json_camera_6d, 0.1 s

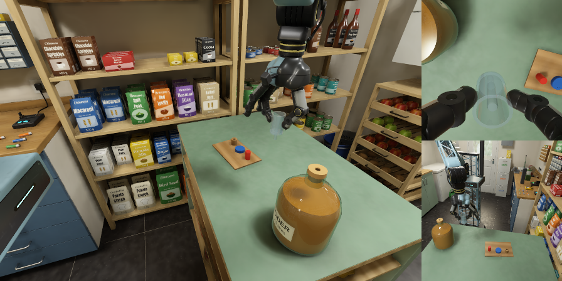R 200 -64 593, 1 84 55, -61 -43 67, 32, tips 0 -29 175, 30 94 176, 0 27 177, -30 95 176. Camera 550, -3 -86 -52
{"arm": {"position": [0.200, -0.064, 0.593], "rotation": [-0.793, 0.343, -0.503, -0.608, -0.429, 0.667], "gripper": 0.032, "thumb": [0.000, -0.029, 0.175], "index": [0.030, 0.094, 0.176], "middle": [0.000, 0.027, 0.177], "ring": [-0.030, 0.095, 0.176]}}

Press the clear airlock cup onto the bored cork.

{"arm": {"position": [0.215, -0.055, 0.538], "rotation": [-0.795, 0.336, -0.506, -0.607, -0.429, 0.669], "gripper": 0.017, "thumb": [0.000, -0.002, 0.164], "index": [0.030, 0.095, 0.176], "middle": [0.000, -0.012, 0.159], "ring": [-0.030, 0.095, 0.176]}}
